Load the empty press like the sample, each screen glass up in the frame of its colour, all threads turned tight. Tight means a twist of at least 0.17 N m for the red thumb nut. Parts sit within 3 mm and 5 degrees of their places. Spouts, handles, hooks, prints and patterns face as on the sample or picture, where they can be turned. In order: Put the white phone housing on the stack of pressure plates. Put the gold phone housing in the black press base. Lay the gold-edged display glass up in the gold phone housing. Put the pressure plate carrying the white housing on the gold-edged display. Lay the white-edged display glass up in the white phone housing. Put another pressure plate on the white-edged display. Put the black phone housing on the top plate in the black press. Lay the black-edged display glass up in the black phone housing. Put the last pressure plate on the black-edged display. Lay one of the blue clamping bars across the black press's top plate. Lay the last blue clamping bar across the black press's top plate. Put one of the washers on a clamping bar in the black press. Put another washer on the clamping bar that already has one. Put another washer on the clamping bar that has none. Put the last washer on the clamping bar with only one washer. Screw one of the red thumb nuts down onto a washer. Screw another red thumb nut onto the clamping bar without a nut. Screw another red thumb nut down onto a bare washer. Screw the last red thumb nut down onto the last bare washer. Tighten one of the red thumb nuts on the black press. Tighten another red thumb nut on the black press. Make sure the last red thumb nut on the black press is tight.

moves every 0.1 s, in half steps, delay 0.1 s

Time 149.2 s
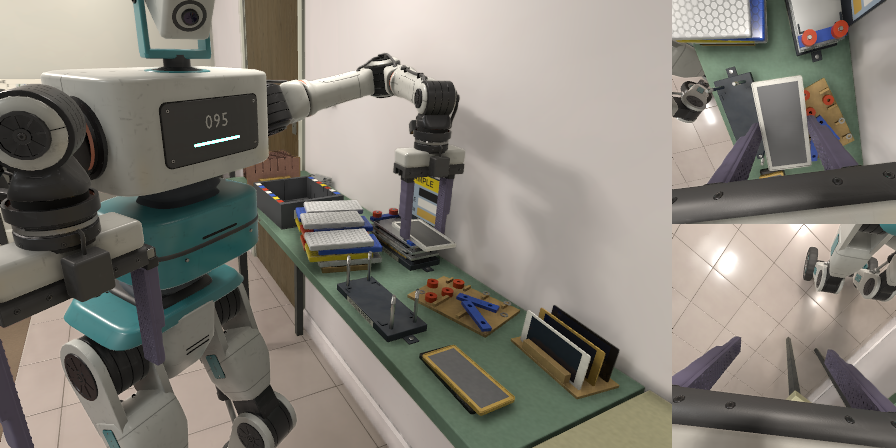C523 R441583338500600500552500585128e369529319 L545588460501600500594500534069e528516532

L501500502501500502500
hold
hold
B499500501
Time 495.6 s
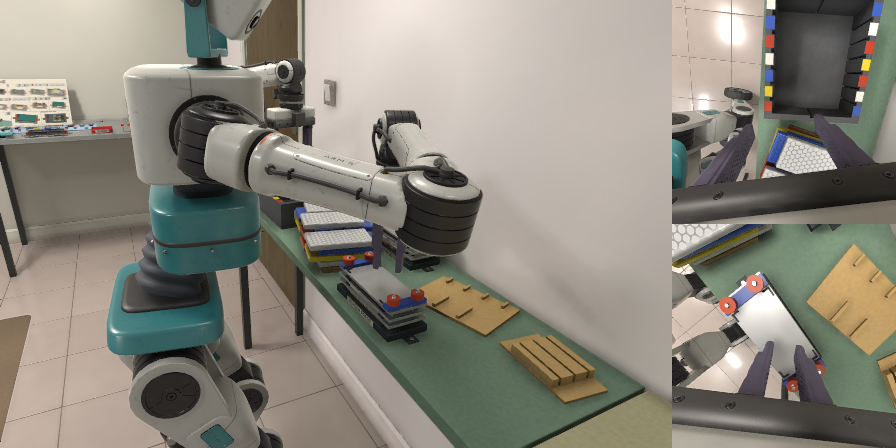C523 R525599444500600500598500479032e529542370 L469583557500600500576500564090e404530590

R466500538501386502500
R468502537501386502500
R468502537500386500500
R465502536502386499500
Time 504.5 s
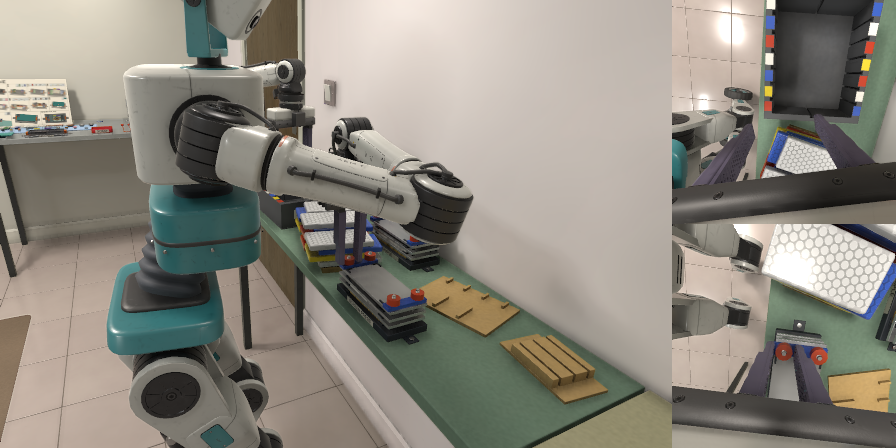C523 R508605463500600500594500533030e534550393 L469583557500600500576500564090e404530590

R499500498500614500500
R500500500500614500500
R500500500500616500500
R500500500500616500500
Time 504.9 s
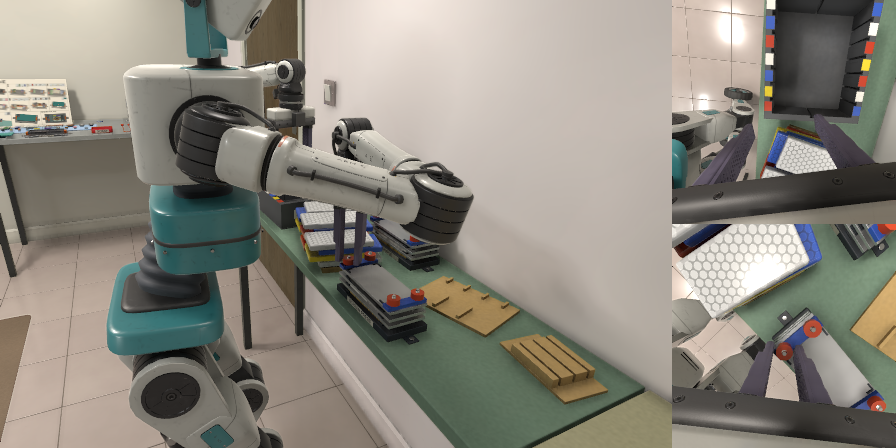C523 R508606463500600500587500450030e534549393 L469583557500600500576500564090e404530590

R500500500500614500500e502488499
R500500500500614500500e504480499
R500500500499616498500
R500500500498616501500
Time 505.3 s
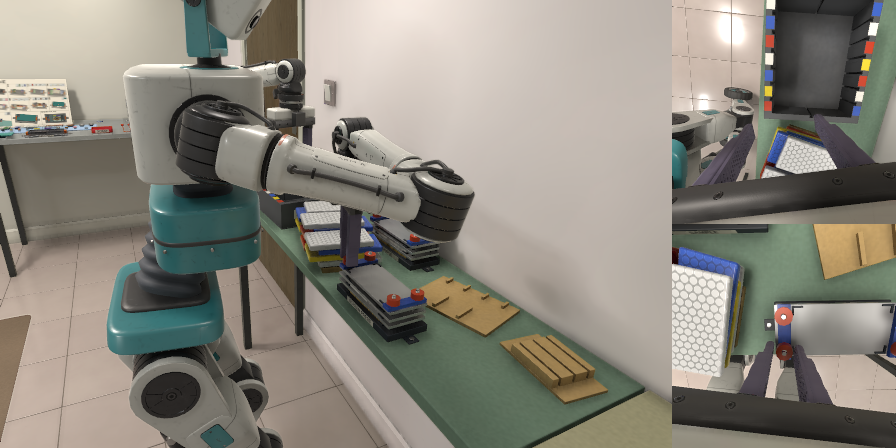C523 R508605463500600500518500402030e534548393 L469583557500600500576500564090e404530590

R500500500500614500500
R500500500500612500500
R500500500500600500500e498506501
R500500500500580500489
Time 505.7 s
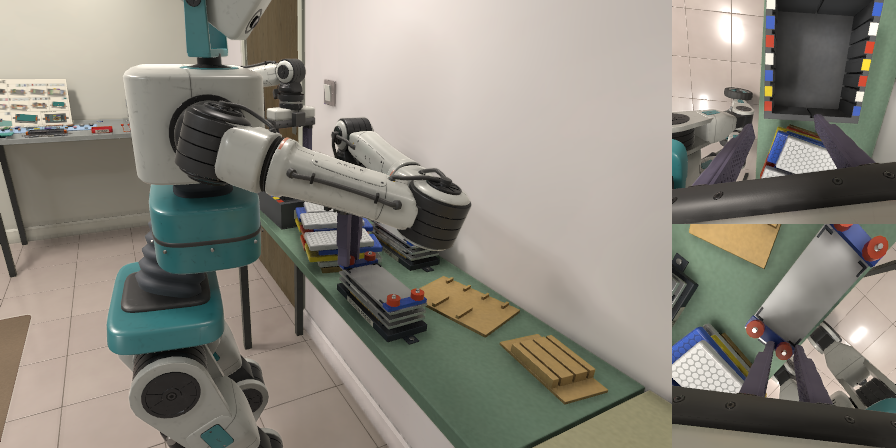C523 R508605463500600500439500421030e533552393 L469583557500600500576500564090e404530590

R500500500500550500500
R500500500500522500500
R500500500
hold
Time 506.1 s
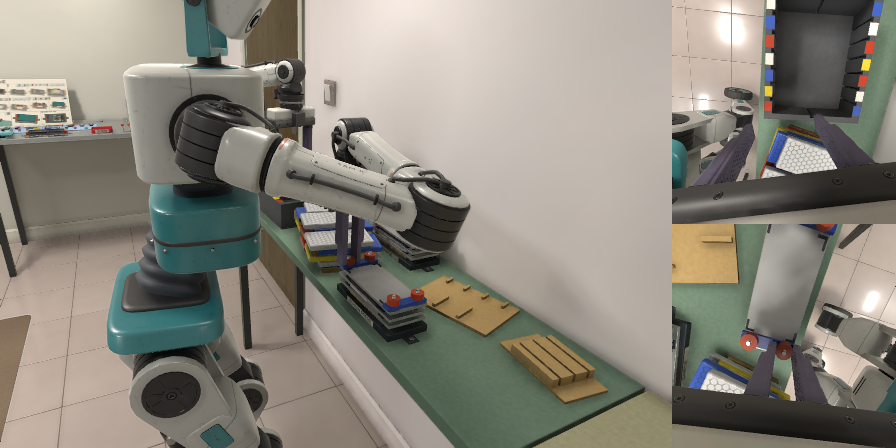C523 R508605463500600500417500444024e533552393 L469583557500600500576500564090e404530590

R500500500500500500494
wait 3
R500500500500468500500
R500500500500434500500
R500500500500408500500
R500500500500390500500
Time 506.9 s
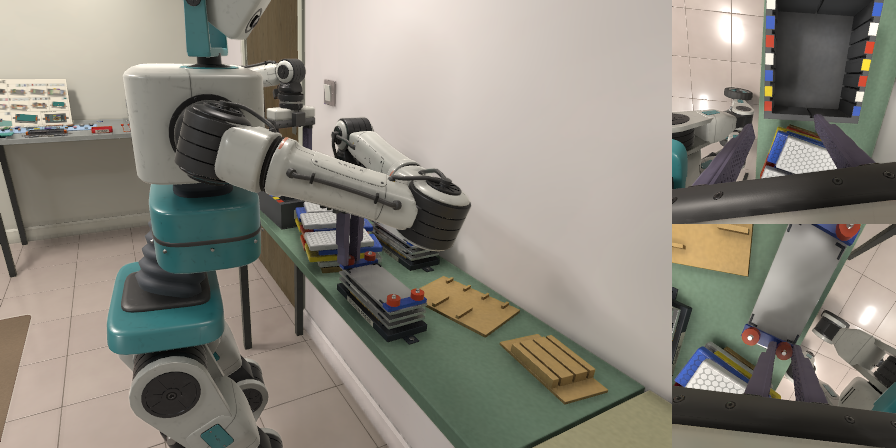C523 R508605463500600500433500426024e533551393 L469583557500600500576500564090e404530590

R500500500500382500500
R500500500500382500500
R500500500500382500500
R500500500500382500500
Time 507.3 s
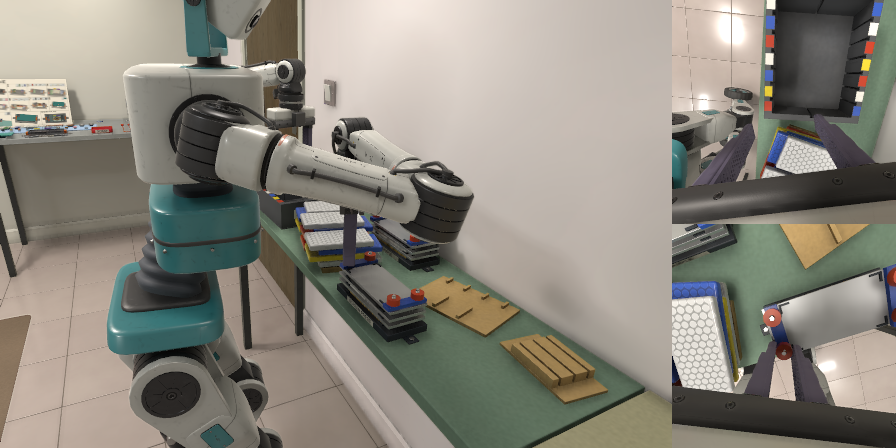C523 R508605463500600500511500401024e534549393 L469583557500600500576500564090e404530590

R500500500500382500500
R500500500500382500500
R501500502500384500500
R501500502500384500500
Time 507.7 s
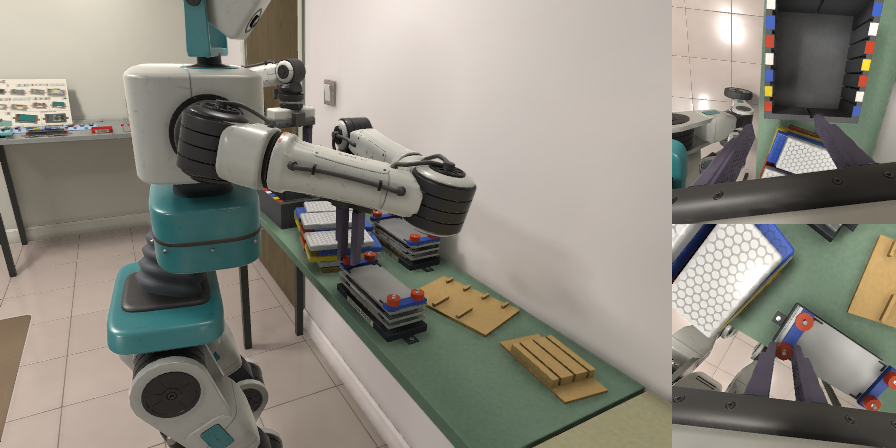C523 R508605463500600500584500445024e534546393 L469583557500600500576500564090e404530590

R501500502500382500500
R501500502500382500500
R501500502500382500500
R500500500500382500500
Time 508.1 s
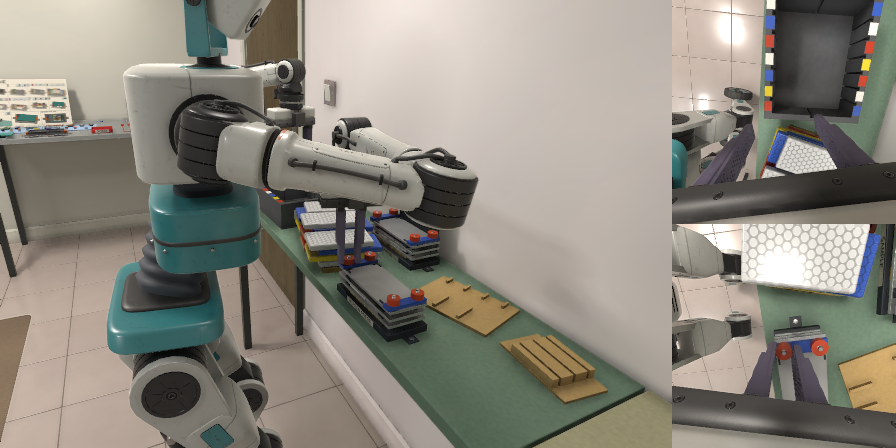C523 R508605463500600500596500529024e535544393 L469583557500600500576500564090e404530590

R500500500500382500500
R498500501500382500500
R498500501500382500500
R498500501500382500500
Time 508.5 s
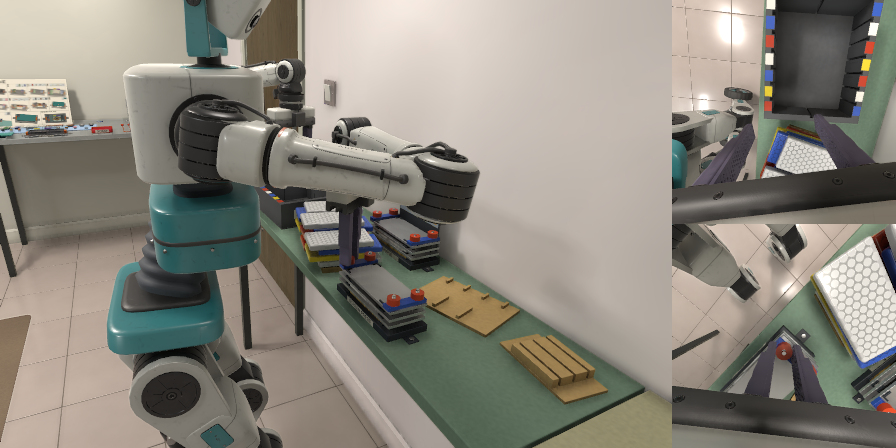C523 R508605463500600500538500593024e535542393 L469583557500600500576500564090e404530590

R498500501500382500500e503484497
R498500501500382500500
R498500501500382500500
R498500501500384500500
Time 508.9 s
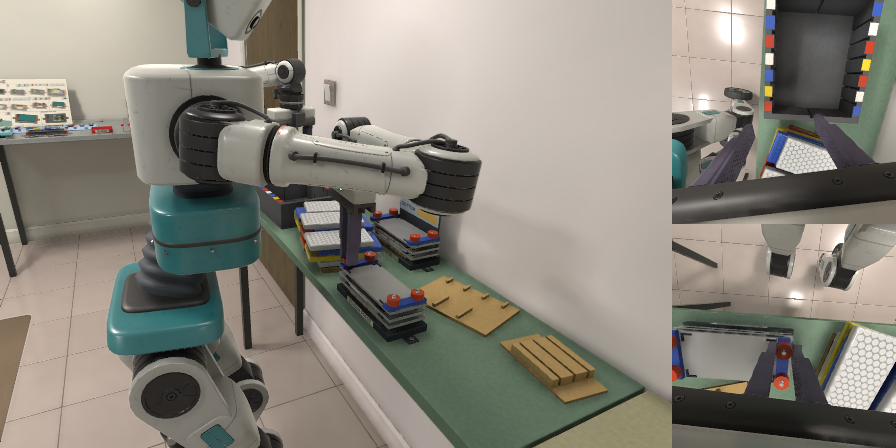C523 R508605463500600500453500588024e535539393 L469583557500600500576500564090e404530590

R500500500500384500500
R500500500500384500510
R500500500500398500507
R500500500500420500500
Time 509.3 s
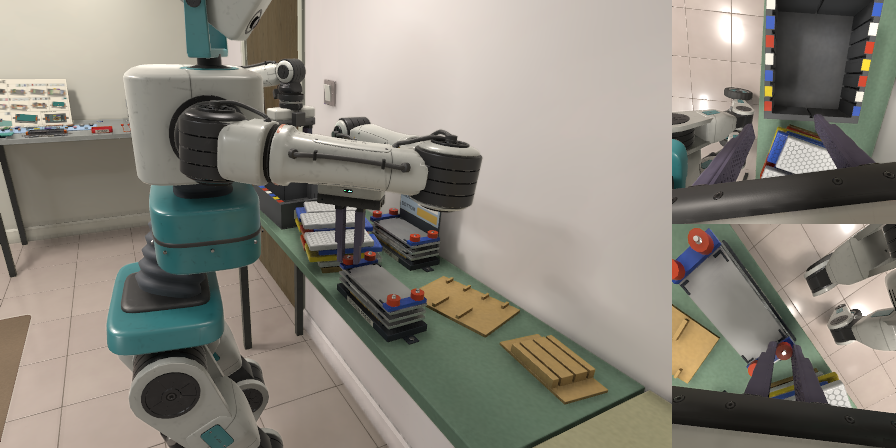C523 R508605463500600500402500520024e535538393 L469583557500600500576500564090e404530590

R500500500500460500500
R500500500500500500500
R500500500500538500500
R500500500500566500500
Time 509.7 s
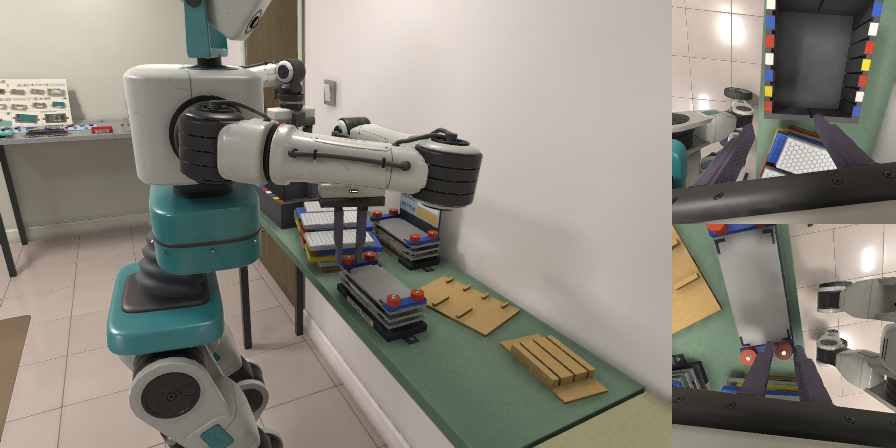C523 R508605463500600500401500487031e535537393 L469583557500600500576500564090e404530590

R500500500500590500500
R500500500500606500500
R500500500500614500500e500502500
R500500500500616500500
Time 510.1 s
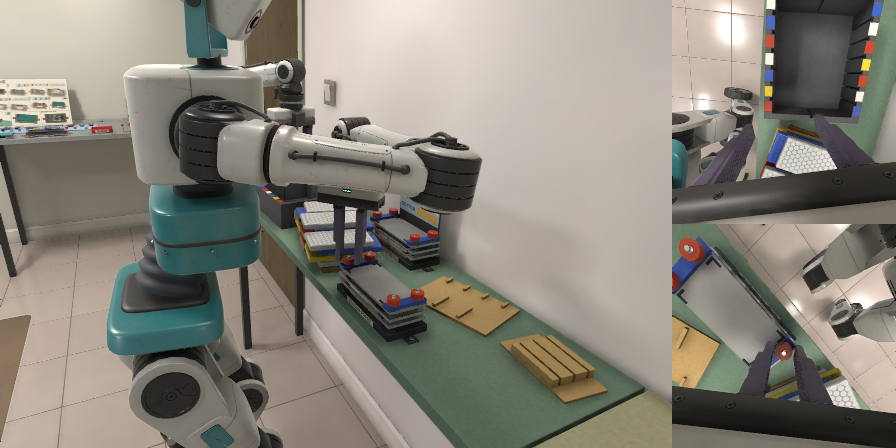C523 R508605463500600500412500548031e535539393 L469583557500600500576500564090e404530590

R500500500500616500500
R500500500500614500500
R500500500500614500500
R500500500500616500500
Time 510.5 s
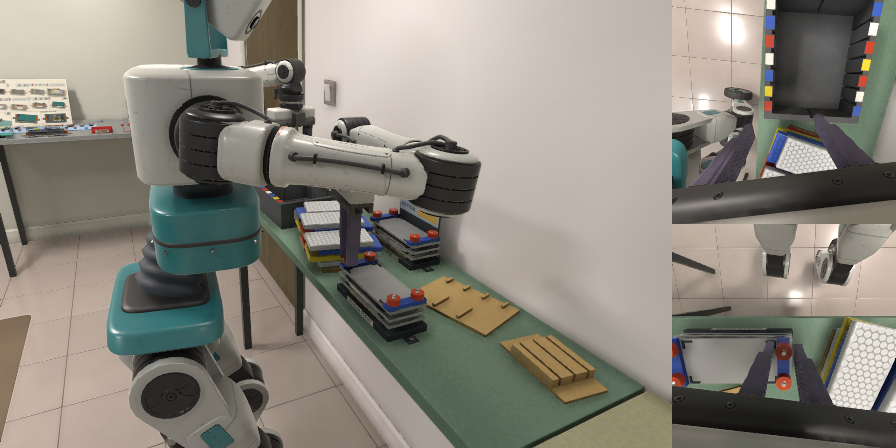C523 R508605463500600500480500598031e535540393 L469583557500600500576500564090e404530590

R500500500500616500500
R500500500500614500500
R500500500500614500500
R500500500500616500500e499504498
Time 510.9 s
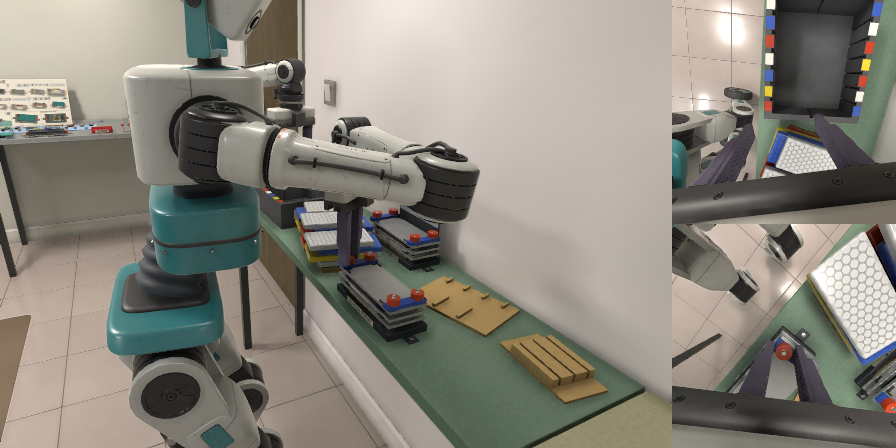C523 R508605463500600500561500579031e535542393 L469583557500600500576500564090e404530590

R500500500500616500500
R500500500500616500500
R500500500500614500500
R500500500500614500500
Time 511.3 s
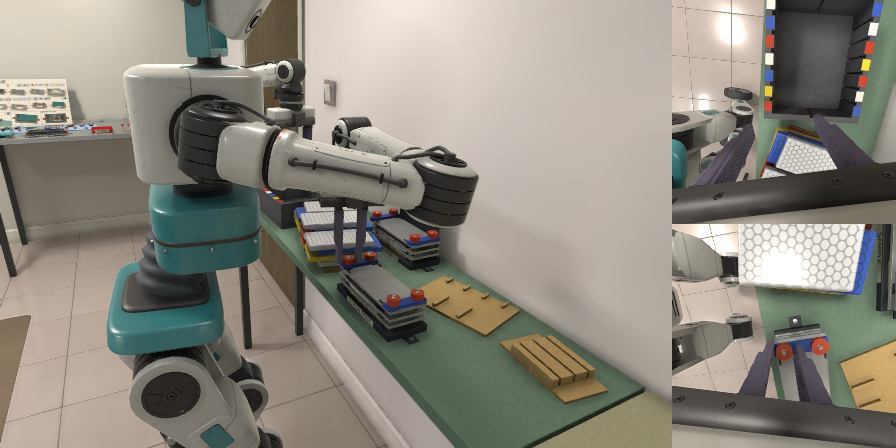C523 R508605463500600500600500504031e535544393 L469583557500600500576500564090e404530590

R500500500500616500500
R500500500499616498500
R500500500499614498500
R500500500500614500500
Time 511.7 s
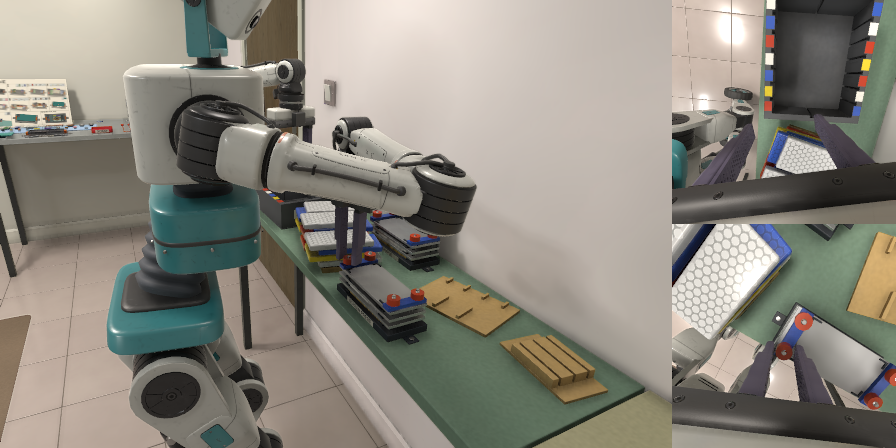C523 R508605463500600500568500427031e534547393 L469583557500600500576500564090e404530590

R500500500500616500500e499504503
R500502500500616500500
R500500500500614500500
R500500500500612500500
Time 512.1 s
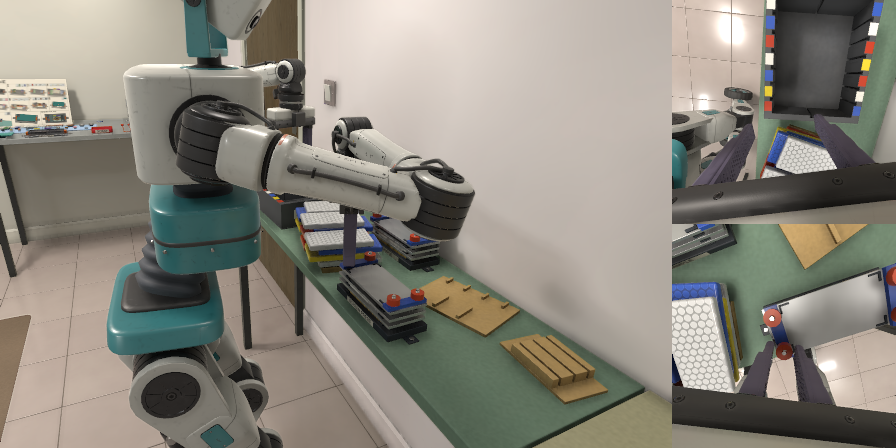C523 R508605463500600500488500401031e534548393 L469583557500600500576500564090e404530590

R500500500500600500500
R500500500498580501489
R500500500498550501500
R500500500500522500500
